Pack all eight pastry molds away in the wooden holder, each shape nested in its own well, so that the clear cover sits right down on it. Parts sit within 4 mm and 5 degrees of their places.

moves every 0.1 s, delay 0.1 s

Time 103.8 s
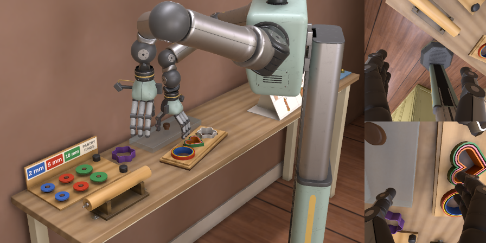C526 R487751741500600499591499458109t500435645i523562647m500562647r477562647e536650787 L472684622500600499519501598126t500576645i523426647m500426647r477426647e493586558

R451498476500497500500
R450498476500496500500
R452499476500496501500
R455499477500497501500
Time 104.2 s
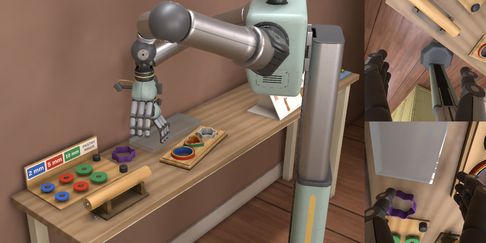C526 R464751731501600499593499463110t500435645i523562647m500562647r477562647e519651771 L471684622500600499519501598126t500576645i523426647m500426647r477426647e493586558

R459500480501497501500
R465501483
R473503487500499501500
R484505493
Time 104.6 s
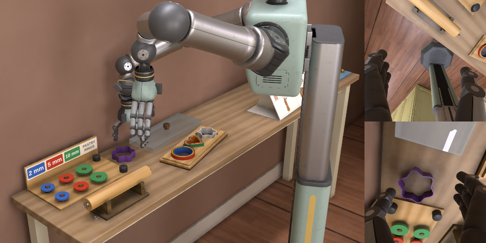C526 R446752722500600500594500467110t500435645i523562647m500562647r477562647e506650751 L471684622500600499519501598126t500576645i523426647m500426647r477426647e493586558

R493505497
R499503500
hold
hold
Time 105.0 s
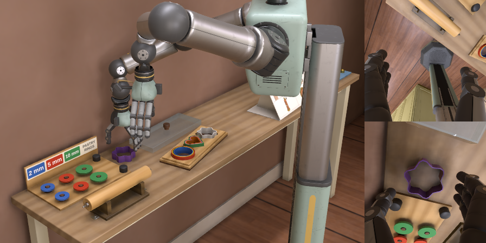C526 R440754720500600500595500467110t500435645i523562647m500562647r477562647e503650742 L471684622500600499519501598126t500576645i523426647m500426647r477426647e493586557

hold
hold
hold
hold
R503499501
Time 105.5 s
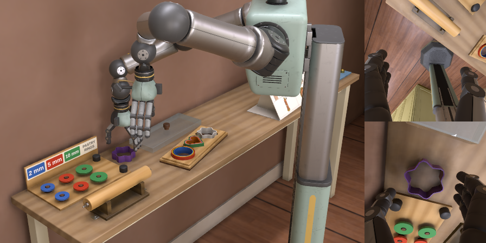C526 R440754720500600500595500467110t500435645i523562647m500562647r477562647e504650743 L471684622500600499519501598126t500576645i523426647m500426647r477426647e493586557

hold
hold
hold
R501504500t500504500i500497500m500497500r500498500
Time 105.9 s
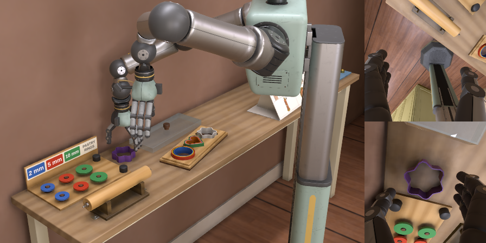C526 R441754720500600500595500467110t500435645i523562647m500562647r477562647e504650743 L471684622500600499519501598126t500576645i523426647m500426647r477426647e493586557

R500509499t500507500i500494500m500493500r500494500
R501514499t500510500i500491500m500490500r500491500
R501516500t500510500i500489500m500489500r500489500
R502514499t500508500i500488500m500489500r500489500
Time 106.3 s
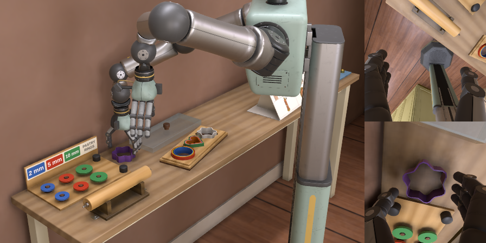C526 R440759720500600500595500467095t500442645i523556647m500555647r477555647e503652740 L471684622500600499519501598126t500576645i523426647m500426647r477426647e493586557

R502508500t500506500i500488500m500489500r500489500
R502503501500500500500t500506500i500495500m500495500r500491500
Rt500507500i500495500m500495500r500496500
Rt500499500i500499500m500499500r500500499
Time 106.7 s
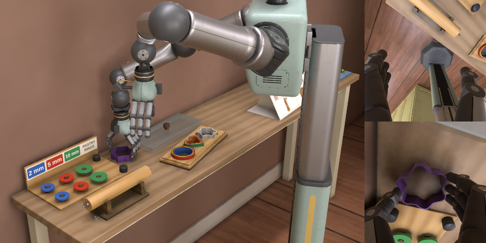C526 R440762720500600500595500467077t500449645i523545647m500544647r477544647e503654735 L471684622500600499519501598126t500576645i523426647m500426647r477426647e493586557

Rt500500501i500497500m500498500r500498500
Rt500505501i500495500m500496500r500495500
Rt500509500i500495500m500495500r500494500
Rt500509500
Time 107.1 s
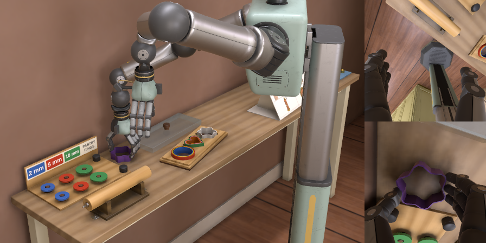C526 R440762720500600500595500467075t500449646i523543647m500541647r477544647e503654735 L471684622500600499519501598126t500576645i523426647m500426647r477426647e493586557

Rt500513499i500492499m500493499r500491499
Ri500491499
hold
R502496500
R502490500m500495500
R503481501
R505472503
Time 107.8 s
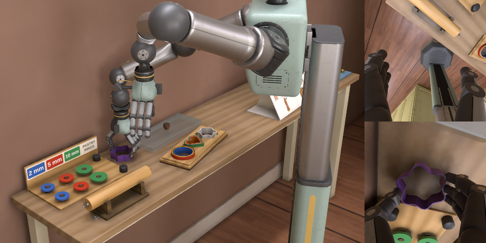C526 R440761719500600500595500467072t500449645i523542646m500539646r477543646e503654736 L471684622500600499519501598126t500576645i523426647m500426647r477426647e493586557

R514469509500501500500
R528472518500502500500
R540480526500503500500
R545490528500503500500e525492550
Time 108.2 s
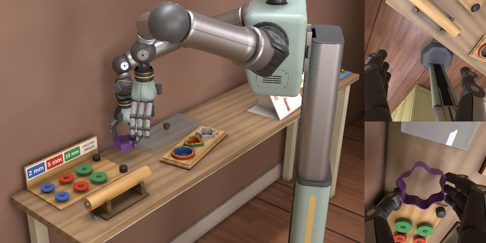C526 R446749723500600500594501466072t500450645i523542646m500539646r477543646e507649753 L471684622501600499519501598126t500576645i523426647m500426647r477426647e493586557

R547496527499503499500e526489545
R548498526499503499500e529493541
R548499525500503499500
R548498524500503500500
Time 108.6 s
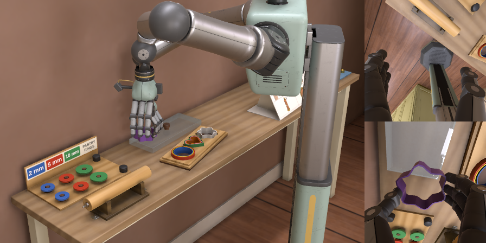C526 R465746735500600500592500461072t500450645i523542646m500539646r477543646e520646775 L472684622500600499519501598126t500576645i523426647m500426647r477426647e493586557

R549498524500504500500
R549498523500504499500
R549499521500503499500
R549500520500503500500
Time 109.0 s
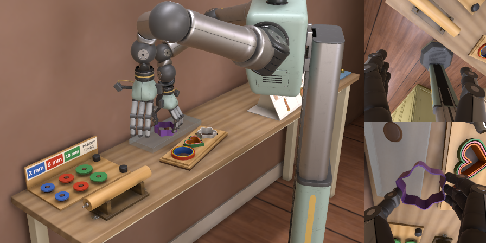C526 R487746745500600500590500456072t500450645i523542646m500539646r477543646e537645789 L472684622500600499519501598126t500576645i523426647m500426647r477426647e493586557

R549502520500503500500
R550504519499504500500
R548505517499504499500
R546506515500503499500
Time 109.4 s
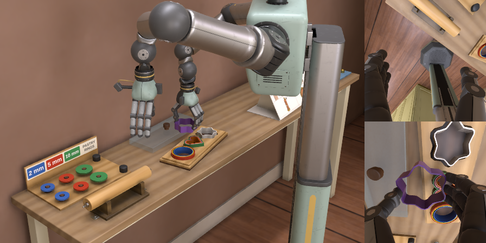C526 R508746754499600500587500452072t500450645i523542646m500539646r477543646e556642799 L472684622500600499519501598126t500576645i523426647m500426647r477426647e493586558

R539506512500502500500
R532507509
R522507506
R513507503
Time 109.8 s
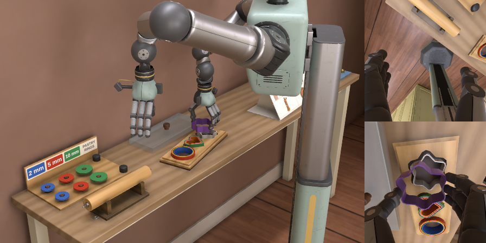C526 R526750759500600500586500449072t500450645i523542646m500539646r477543646e572638804 L472684623500600499519501598126t500576645i523426647m500426647r477426647e493586558

R505505501
hold
hold
hold
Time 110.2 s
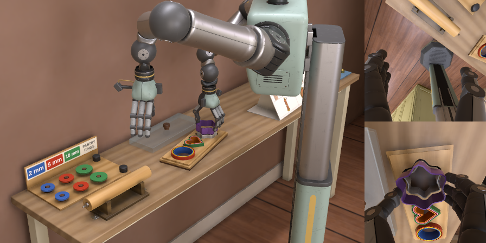C526 R528752760500600500586500449072t500450645i523542646m500539646r477543646e573638804 L471684623500600499519501598126t500576645i523426647m500426647r477426647e493586558

hold
hold
R500499499
hold
R500499499
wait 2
R501501499
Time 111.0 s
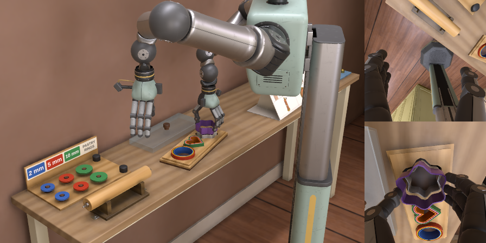C526 R528752760500600500586500449072t500450645i523542646m500539646r477543646e573638804 L471684623500600499519501598126t500576645i523426647m500426647r477426647e493586558

R501504499
R501508499
R501510499500501500500
R501512499
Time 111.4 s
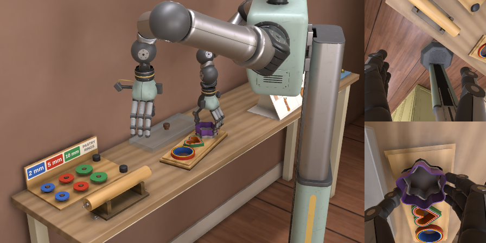C526 R528754760500600500586500449072t500450645i523542646m500539646r477543646e572639803 L472684623500600499519501598126t500576645i523426647m500426647r477426647e493586558

R501513499
R501510499
R501506499
hold
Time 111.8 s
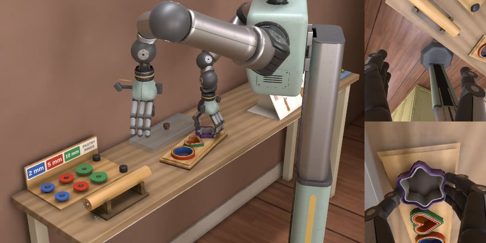C526 R528759760500600500585500448072t500450645i523542646m500539646r477543646e571642802 L472684623500600499519501598126t500576645i523426647m500426647r477426647e493586558

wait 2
R501500500t500506500i500496500m500497500r500496500
Rt500499500i500499500m500499500r500500501
Ri500501500m500501500r500501500
hold
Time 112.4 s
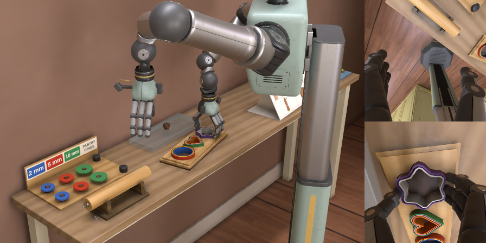C526 R528760760500600500585500448075t500447645i523543646m500540647r477543647e571643802 L472684623500600499519501598126t500576645i523426647m500426647r477426647e493586558

Rt500499500i500502500m500502500r500501500
Ri500502500m500502500r500502500
R501493500t500495500i500506500m500506500r500505500
R501486500t500494500i500512500m500511500r500509500
R501483499t500496500i500509500m500511500
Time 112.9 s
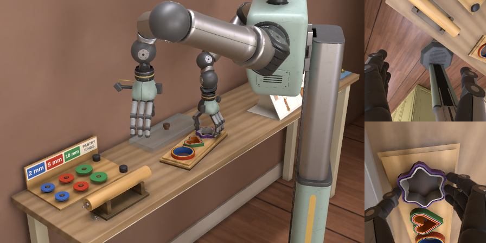C526 R528758760500600500585500448081t500445645i523547647m500544647r477547647e571642802 L471684623500600499519501598126t500576645i523426647m500426647r477426647e493586558

R501484499t500499500i500504500
R501490499t500502500
Rt500503500m500501500
Rt500502500
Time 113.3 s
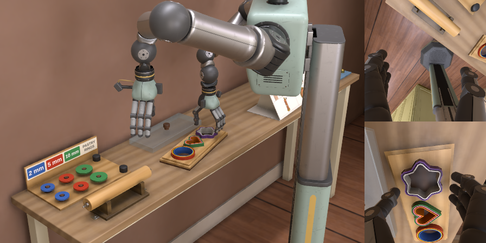C526 R528753760500600500585500448090t500445645i523553647m500553647r477553647e573639803 L472684622500600499519501598126t500576645i523426647m500426647r477426647e493586558

hold
R500499500t500502500i500498500m500498500r500499500
R496498501t500506500i500495500m500495500r500495500
R490497501t500509500i500492500m500491500r500492500
R481494503500501500500t500511500i500489500m500489500r500489500
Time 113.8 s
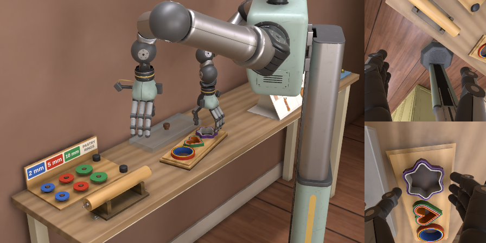C526 R527753760500600500585500448084t500448645i523550647m500550647r477550647e572639803 L472684623500600499519501598126t500576645i523426647m500426647r477426647e493586558

R471492506501502500500i500488500m500489500r500489500
R461490508501503500500t500506500i500490500m500495500r500490500
R455490509500504500500t500505500i500495500m500495500r500495500e470501493
R452490510500504500500t500506500i500497500m500496500r500496500
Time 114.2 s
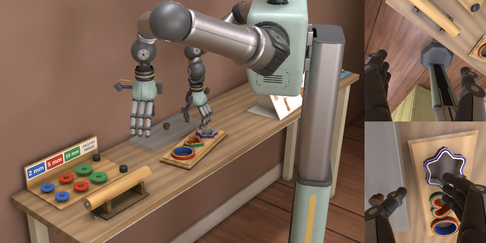C526 R512750764500600500583500445065t500457645i523538647m500540647r477538647e565641802 L472684623500600499519501598126t500576645i523426647m500426647r477426647e493586558

R452491510500505500500t500499500i500497500m500496500r500496500
R454493509500505500500t500503500i500495500m500494500r500495500
R459495508500504501500i500499500m500499500r500499500
R466497506t500504500i500499500m500499500r500499500
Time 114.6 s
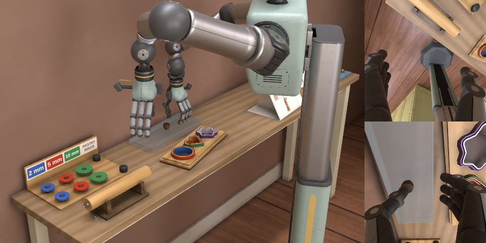C526 R492747768500600499580499439057t500460645i523534647m500534647r477534647e552642798 L471684623500600499519501598126t500576645i523426647m500426647r477426647e493586558

R475500504501501500500i500502500m500501500r500502500
R485503502i500501500m500501500
R493504501t500501500
R499503501
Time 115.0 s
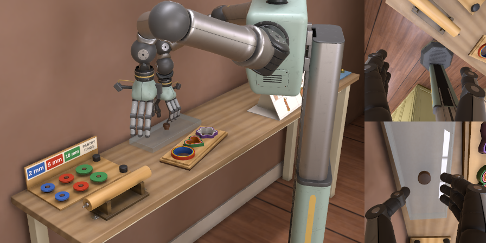C526 R482748770501600500579500438055t500463645i523535647m500535647r477535647e544643794 L471684622500600499519501598126t500576645i523426647m500426647r477426647e493586558

hold
hold
R501499499
Rt500502500i500498500m500498500r500498500
R500504498t500505500i500495500m500495500r500495500
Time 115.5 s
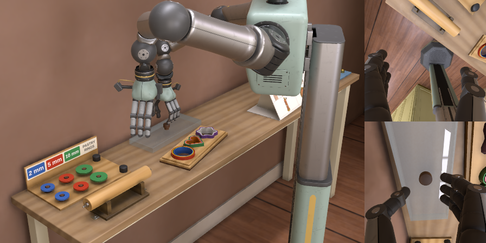C526 R482748770500600500579500438055t500463645i523535647m500535647r477535647e543644793 L472684623500600499519501598126t500576645i523426647m500426647r477426647e493586558

R500509498t500509500i500491500m500491500r500491500
R500515498t500511500i500489500m500489500r500489500
R500518499t500512500i500488500m500488500r500488500
R501514499t500512500i500488500m500488500r500488500
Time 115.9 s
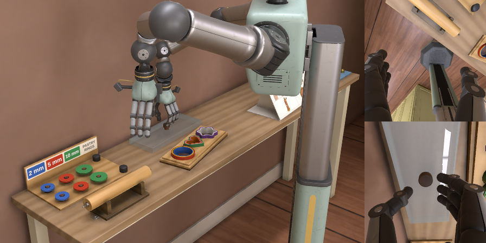C526 R481753770500600500579500438037t500471645i523526647m500526647r477526647e542647791 L472684622500600499519501598126t500576645i523426647m500426647r477426647e493586558

R501509499t500503500i500499500m500499500r500498500
Rt500509498i500496499m500495499r500495499
Rt500514494i500493497m500493497r500493497
Rt500520492i500488496m500488496r500489496
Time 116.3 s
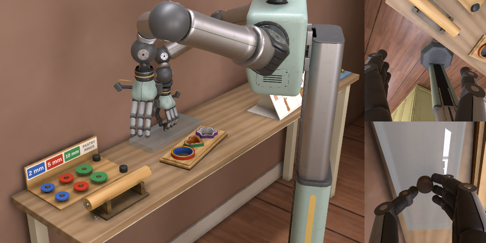C526 R481757770500600500579500438023t500479645i523520647m500520647r477520647e541648791 L472684622500600499519501598126t500576645i523426647m500426647r477426647e493586558

Rt500516493i500490497
Rt500514494m500489497r500495499
Ri500489497
Rt500511496i500491498m500490498r500500501
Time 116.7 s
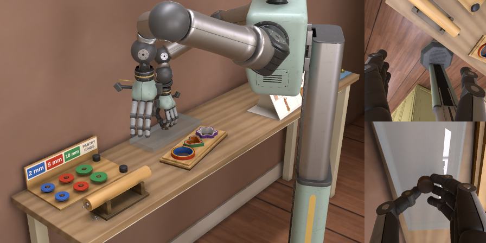C526 R481757770500600500579500438016t500484643i523517646m500518646r477509643e541648791 L471684623500600499519501598126t500576645i523426647m500426647r477426647e493586558

Rt500508497i500493498m500492498r500502501
hold
R501499500t500507498m500493498r500502501
Ri500494499r500502501
Rt500507498m500494498
R501498500t500506498i500495499
R501495499r500501500
R501489499t500506498i500496498m500495498
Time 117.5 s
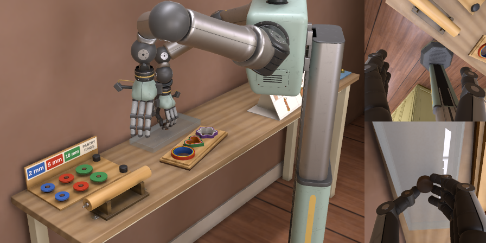C526 R481757770500600500579500438017t500482644i523517647m500517647r477512645e541648791 L471684622500600499519501598126t500576645i523426647m500426647r477426647e493586558

R501478499i500495498
R504470497t500507497m500494498
R514471486500499500500t500508497i500494498
R525478474500497500500r500499500
